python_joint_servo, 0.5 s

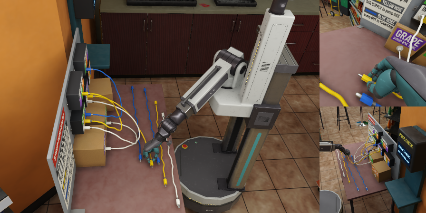R joints -44 63 30 -14 -29 50, 460 400 779, -12 25 -96, 98 17 -8, 9, tips 16 37 121, 24 63 123, 6 60 123, -8 28 67, -16 30 58. Torso joints 707. Base. Camera 460 1419 2095, -2 -75 -66, -100 -3 6
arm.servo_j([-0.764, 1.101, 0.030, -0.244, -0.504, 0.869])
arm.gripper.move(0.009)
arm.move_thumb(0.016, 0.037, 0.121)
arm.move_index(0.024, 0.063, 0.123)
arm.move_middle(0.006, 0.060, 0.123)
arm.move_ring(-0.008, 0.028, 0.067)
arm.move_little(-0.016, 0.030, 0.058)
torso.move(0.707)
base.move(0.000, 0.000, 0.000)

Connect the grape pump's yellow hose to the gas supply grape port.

arm.servo_j([-0.691, 1.316, 0.014, -0.277, -0.855, 1.065])
arm.gripper.move(0.000)
arm.move_thumb(0.017, 0.051, 0.115)
arm.move_index(0.023, 0.056, 0.121)
arm.move_middle(0.006, 0.051, 0.119)
arm.move_ring(-0.008, 0.028, 0.064)
arm.move_little(-0.016, 0.031, 0.058)
